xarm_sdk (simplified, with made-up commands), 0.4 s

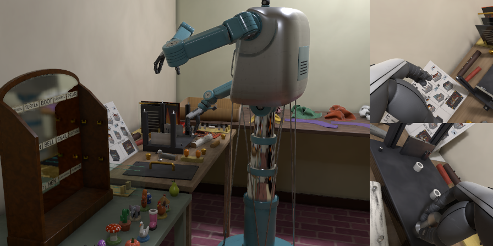R 487 -172 68, 1 6 -100, 73 68 5, 6, tips 15 34 124, 24 57 126, 6 53 124. L 449 153 439, 0 0 -100, -100 0 0, 96, tips 15 12 123, 23 -106 124, 6 -106 125. Base. Camera -632 1909 644, 48 -85 -22, -87 -49 0
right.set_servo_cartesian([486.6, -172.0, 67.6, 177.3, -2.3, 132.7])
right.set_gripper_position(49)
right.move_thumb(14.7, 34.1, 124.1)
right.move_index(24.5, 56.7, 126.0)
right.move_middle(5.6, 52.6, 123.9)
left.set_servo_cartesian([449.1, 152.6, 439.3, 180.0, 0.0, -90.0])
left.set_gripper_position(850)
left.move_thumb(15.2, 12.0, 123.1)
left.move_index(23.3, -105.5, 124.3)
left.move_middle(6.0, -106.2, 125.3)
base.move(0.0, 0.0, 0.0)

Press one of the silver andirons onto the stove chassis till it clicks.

right.set_servo_cartesian([486.5, -170.6, 68.4, 177.2, -2.5, 132.7])
right.set_gripper_position(84)
right.move_thumb(15.1, 31.6, 124.4)
right.move_index(24.3, 58.6, 125.9)
right.move_middle(5.5, 55.2, 124.1)
left.set_servo_cartesian([449.0, 152.7, 439.1, 180.0, 0.0, -90.0])
